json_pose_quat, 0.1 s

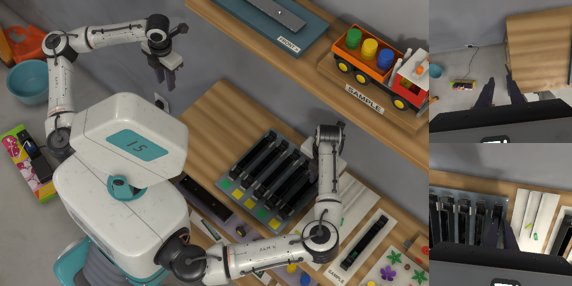R 539 -254 46, 0 0 -100, 3 -100 0, 14. L 438 281 132, 0 0 -100, 3 -100 0, 35. Base. Camera -254 -656 1734, 35 37 -86, 70 -71 -2
{"right": {"position": [0.539, -0.254, 0.046], "rotation": [0.000, 1.000, 0.015, 0.000], "gripper": 0.014}, "left": {"position": [0.438, 0.281, 0.132], "rotation": [0.002, 1.000, 0.016, 0.000], "gripper": 0.035}, "base": [0.000, 0.000, 0.000]}

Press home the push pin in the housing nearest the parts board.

{"right": {"position": [0.539, -0.254, 0.041]}}
